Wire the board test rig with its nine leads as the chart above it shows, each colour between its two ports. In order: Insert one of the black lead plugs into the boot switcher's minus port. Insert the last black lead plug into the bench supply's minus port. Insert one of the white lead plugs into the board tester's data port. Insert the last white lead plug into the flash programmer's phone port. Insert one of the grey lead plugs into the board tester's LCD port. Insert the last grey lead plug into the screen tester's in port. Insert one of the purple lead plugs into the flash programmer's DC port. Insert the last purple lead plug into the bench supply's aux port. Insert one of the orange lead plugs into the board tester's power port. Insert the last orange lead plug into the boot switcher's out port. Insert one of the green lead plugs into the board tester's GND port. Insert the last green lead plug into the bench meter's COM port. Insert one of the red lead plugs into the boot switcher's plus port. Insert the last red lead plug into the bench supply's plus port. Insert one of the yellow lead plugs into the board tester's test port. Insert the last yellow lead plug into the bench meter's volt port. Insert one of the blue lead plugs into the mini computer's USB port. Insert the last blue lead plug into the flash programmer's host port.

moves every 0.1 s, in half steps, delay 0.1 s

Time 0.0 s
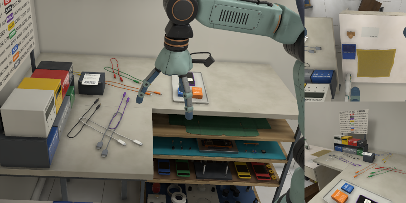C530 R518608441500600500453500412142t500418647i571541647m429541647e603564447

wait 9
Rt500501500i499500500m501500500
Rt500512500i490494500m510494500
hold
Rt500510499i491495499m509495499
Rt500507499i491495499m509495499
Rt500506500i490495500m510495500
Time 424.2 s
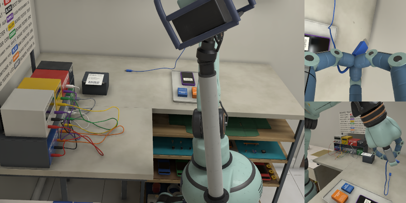C530 R560634676461584538531472591000t500491633i505503632m493505634e564597569

hold
hold
hold
hold
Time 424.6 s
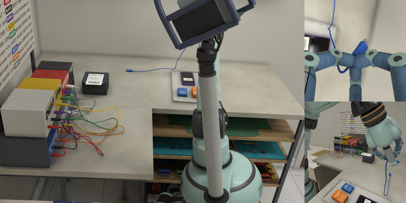C530 R560634676461584538531472591000t500491633i505503632m493505634e564597569

hold
hold
hold
R484504486498498501500
R463508471499496503500
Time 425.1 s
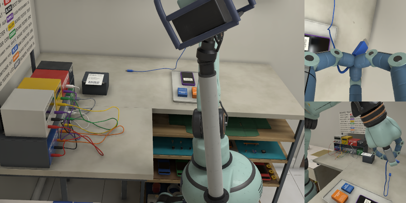C530 R558635675461584538531473591000t500491633i505503632m493505634e563597568

R443512457499492503500
R431514447499490503500t500508494m511493491
R427516443500488504500
R426516441500486504500t500509493i490494492m512492490
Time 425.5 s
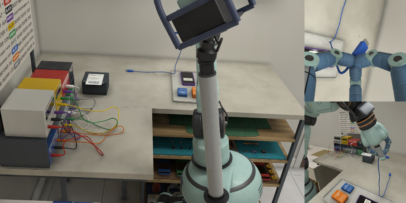C530 R544638665456583535525473593000t500491633i505503632m493505634e556591557

R426516441500486504500t500510493i488494491m514492489
R427516443500486504500t500511492i488493490m514491488
R425518444500486504500
R425518444499484507500
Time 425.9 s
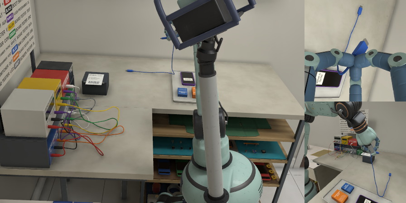C530 R527641652450581531516473595000t500491633i505503632m493505634e551588545

R424516442499482507500
R427516443501484506500
R428516445502484508500
R427516443502482508500
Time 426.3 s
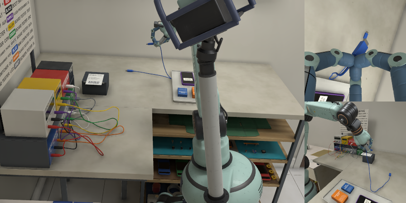C530 R510645639442578525505473596000t500491633i505503632m493505634e548586536

R428516442502484508500
R428518442502484508500
R428518442503484510500
R429518439503484510500
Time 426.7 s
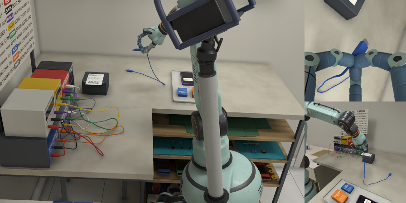C530 R493649626435574519495471596000t500491633i505503632m493505634e547585529

R430516437504484509500
R430516437504484509500
R431518438503484510500
R433518437503486510500
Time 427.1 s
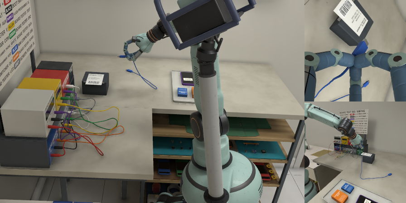C530 R478653612428569513486467593000t500491633i505503632m493505634e548584524

R432518436504486509500
R433518437504486509500
R430518437504488509500
R431518438504490509500
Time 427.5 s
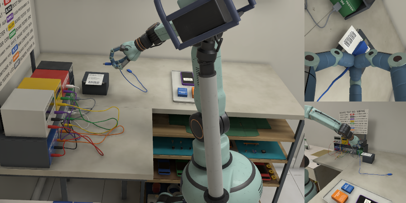C530 R462657597423564509479463590000t500491633i505503632m493505634e550584521

R428516442504490509500
R427516452504490509500
R423520471504492507500
R427522492501492506500
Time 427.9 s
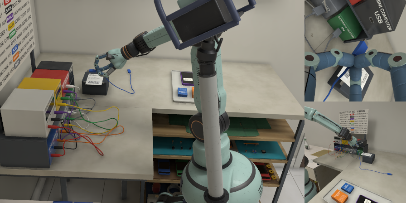C530 R446661587419559505475458588000t500491633i505503632m493505634e547584525

R440522501
R459518503502498504500
R480510501
Rt500509493i489494491m513492489
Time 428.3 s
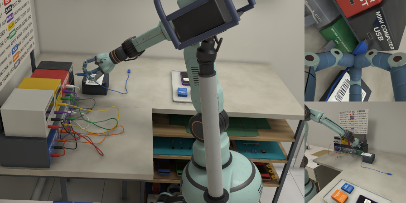C530 R436665587418557504474457587000t500491633i505503632m493505634e541586530

Rt500508494i491495493m511493491
hold
R498498501
R488496499496502500500i490495492m512493490
R481496498492504502500t500509493
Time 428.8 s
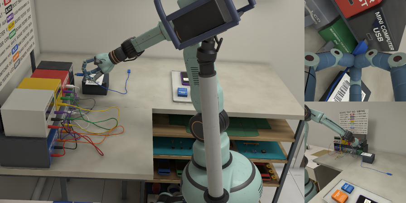C530 R435664587418557504475458587000t500491633i505503632m493505634e541587531

R483500502494502501500
R488504504
R491506504
R491506504
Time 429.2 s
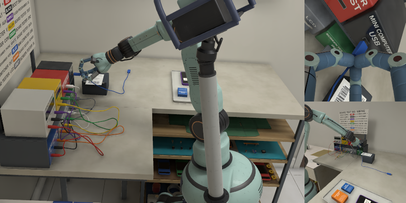C530 R432665587418557503476461589000t500491633i505503632m493505634e539588532

hold
R494500501t500510493i489494491m513492489
R495498498t500511492i487493489m515491487
R494496496t500512491i486492488m516490486
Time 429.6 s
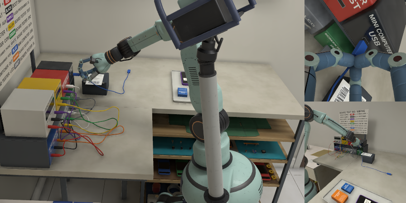C530 R432665588418557503476461589000t500491633i505503632m493505634e539588533

hold
hold
hold
R487500500t500517486i480489480m522487478
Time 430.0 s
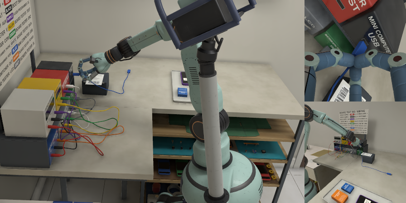C530 R432665587418557503476461589000t500491633i505503632m492505634e539588533

R480500501t500520483i477487475m525485473
R478502500t500520482i476487474m526485472
R475502499
R479502499
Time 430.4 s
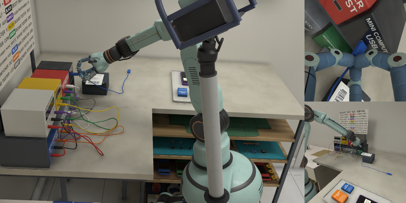C530 R430665587418557503476461589000t500491633i505502632m492505633e538588533

hold
hold
R491502500t500518484i479488477m523486475
R497502499t500508492i490495489m512493487
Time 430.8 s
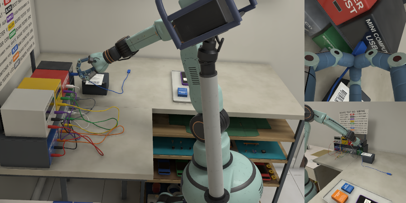C530 R430664587418557503476461589000t500491633i505502632m492505633e538588533

R500502500t500496498i505503498m498501496
Rt500491500i511507501m492504499
R504500500t500490501i512507502m491505500
R511496499t500494501i508505503m493504502
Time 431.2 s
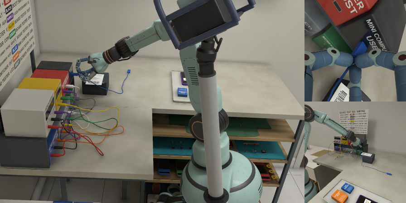C530 R430665587418557503476461589015t500483633i513507632m487507631e538588533

R525486501i503502501
R542474504499502498500
R557456512492510493500t500501500
R566446525487518487500
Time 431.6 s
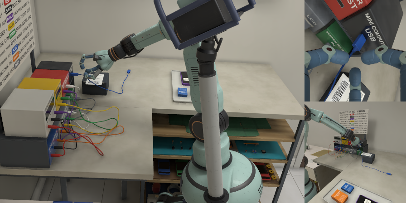C530 R439659588419558504478463590021t500482633i516509633m484509632e544586528

R564442547486526480500
R554446567485530479500
R549462585482536478500
R550484596481544476500
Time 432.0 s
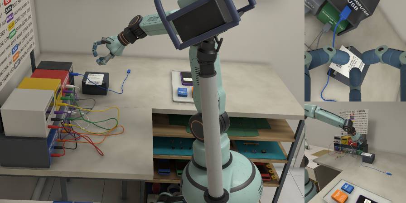C530 R452648602430570513494477597020t500482633i516509633m484509632e547585526

R547514599483550475500
R540538598486552476500
R535550597489554479500
R534556595492558479500
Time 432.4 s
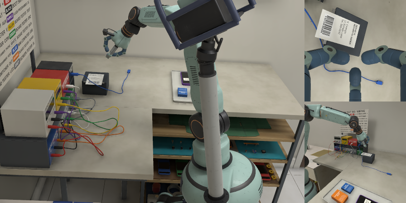C530 R462655624451583526528487595020t500482633i516509633m484509632e540588536

R536558594496558482500
R534558595501558484500
R534558595504556487500
R534558595508554489500
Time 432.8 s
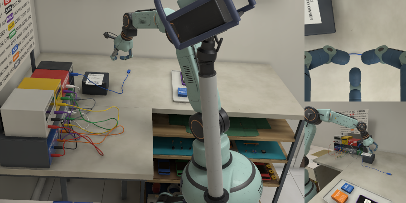C530 R471668645476588540563483575020t500482633i516509633m484509632e533594548

R537560596510552493500
R535558592511546495500
R530556581511538495500
R523556564512530496500
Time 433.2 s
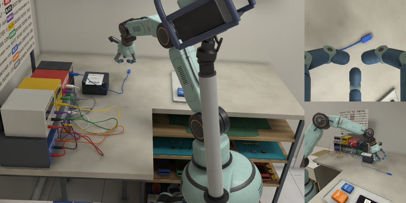C530 R479680664496586551584476549020t500482633i516509633m484509632e526603561

R512552537508518498500
R502542513506508499500
R498524501504504498500
hold
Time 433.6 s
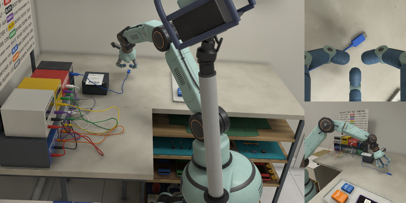C530 R480689669502584554588473540020t500482633i516509633m484509632e523608565

hold
hold
R503520514500502500500
R504538527500504500500
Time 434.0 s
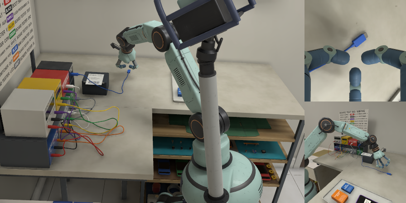C530 R481690670502584555588472539020t500482633i516509633m484509632e523609566

R506546530500504500500
R504544527501504502500
R502538517
R500530509
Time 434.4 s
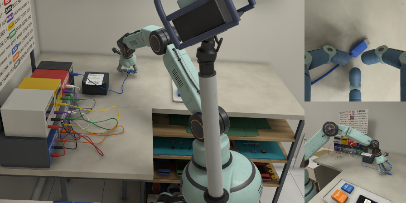C530 R482700676503584554589473536020t500482633i516509633m484509632e521615572

R500526504
R499522503
R501516502m500499500
Rm500499501
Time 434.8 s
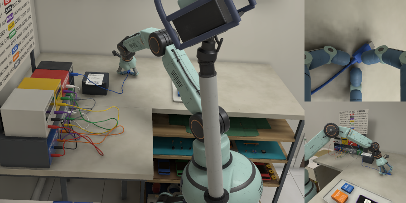C530 R481702676503584555589473536019t500483632i516509633m485510632e520616573

Rt500498501m499498501
hold
Rt500503501i496498500m502496501
Rt500504501m503497501
Ri496497500
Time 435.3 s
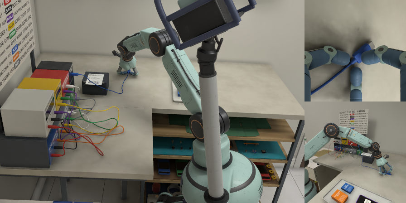C530 R481702676503584554589474536017t500484632i514508633m486510632e520616573

Rt500504500i496497500m503496500
Rt500504500i496497500m503496500
Rt500504500i495498500m503496500
Rt500504501i499500500m503496501
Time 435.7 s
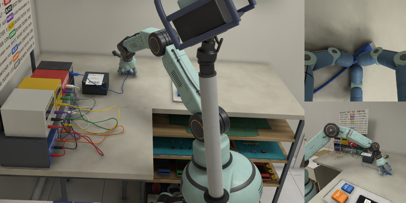C530 R482703676503584554589474537007t500490632i511505633m491508632e520616573

Rt500499500i498500499m499498500
Rt500502497i494498496m503496496
Rt500502497
Ri496498498
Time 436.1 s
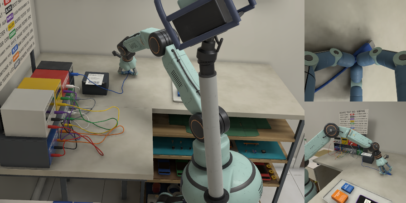C530 R482703676503584555589473536004t500490632i509505631m492507632e520616573

Ri497498498m503496498
hold
Rt500503498i497498498m504495497
hold
Rt500504498i495498498m505495496
Rt500505497i495497497m506494495
hold
Rt500506496i493496496m508493494
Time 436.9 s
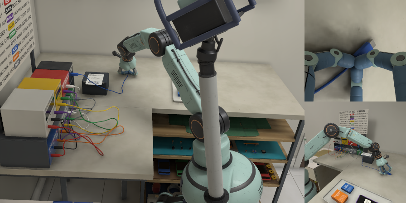C530 R482703676503584554589473537001t500491631i506503630m493507631e520616573

R501506502
R501498502t500507496i492496495m509492493
R499488503t500508495i491495494m510492492
R499478503
R500468500t500506496i494497496m507494494
R502464499
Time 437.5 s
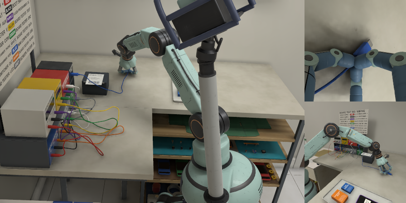C530 R482699677503584555589473537000t500491632i506503630m493506632e521615572

R500464500
R500466500
R500478500
hold
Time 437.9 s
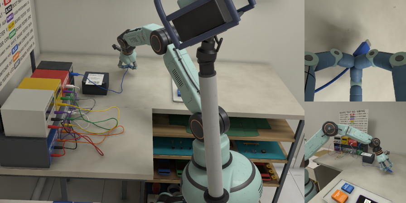C530 R482692677503584555589473537000t500491632i506503630m493506632e522613571

hold
hold
R501478497497498499500
R500456491497494499500
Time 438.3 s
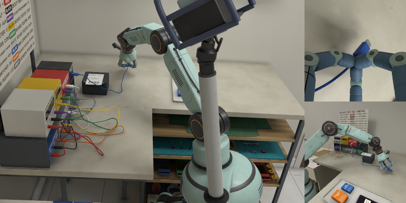C530 R482690676503584554589473537000t500491632i506503630m493506632e522612571

R493448468496486500500
R488446441494480501500
R487446428492474502500t500507496i493497495m508494493
R487446424491470500500t500508495i492496494m509493492
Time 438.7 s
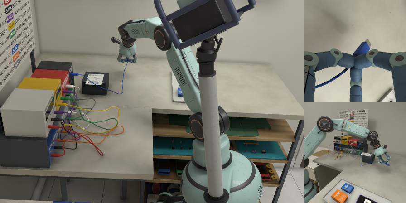C530 R479678665495586551582475551000t500491632i506503630m493506632e527603561

R485450425491468500500t500509494i491495493m511492491
R482452424492468502500i490495493
R480456420493466504500t500509494m511492490
R479460417494462505500
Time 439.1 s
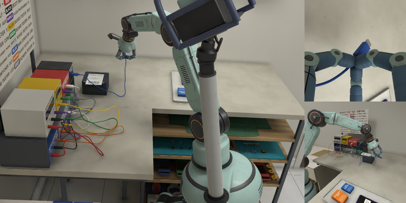C530 R475667648482588543567479571000t500491632i506503631m493506632e533594549

R479466417494460505500
R476472416494460505500
R473480415497460508500
R470484414500460509500
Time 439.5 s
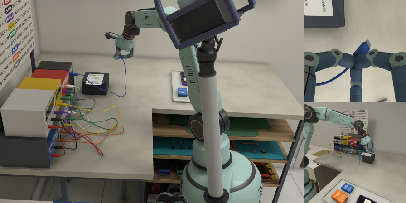C530 R470661630466588534544483588000t500492632i506503631m493506632e539589538

R468488413500458509500
R466494414503458510500
R464498415504460513500
R466498414504462513500
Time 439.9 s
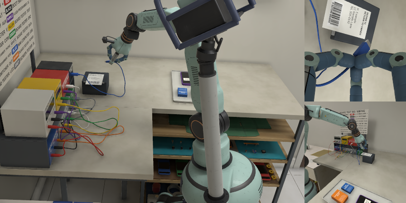C530 R462659610451584524517483597000t500492632i506503631m493506632e545585529

R466496414506462513500
R466496414509462513500
R469498415510466515500
R476500411510468515500
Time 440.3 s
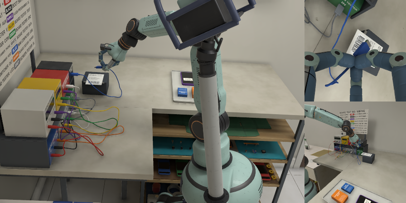C530 R454658591438577514492476597000t500492632i506503631m493506632e550584522

R496504412510470515500
R511508414510472515500
R491516433510476515500
R460524455509478513500
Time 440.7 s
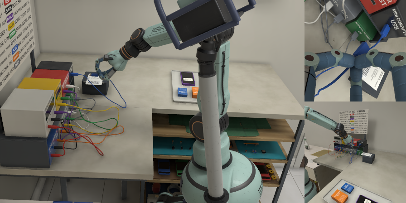C530 R453660573427568506476466591000t500492632i506503631m493506632e558583516

R437528478507482510500
R431524492505486506500
R444516499
R458510501501498502500
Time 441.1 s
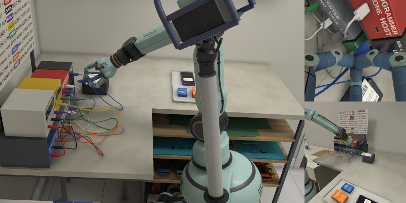C530 R439665570424565502469461587000t500492632i506503631m493506632e550584523

R478504500t500508495i492495494m510492492
Rt500507495i493496495m508493493
hold
Rt500507495
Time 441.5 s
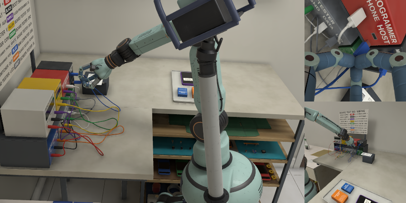C530 R436666570423564502469461587000t500492632i506503631m493506633e548584524

R498500501m509493492
R494498501497500504500t500508495i492495494m510493492
R488496499496500504500
R484496499496500504500
R484498499494500505500
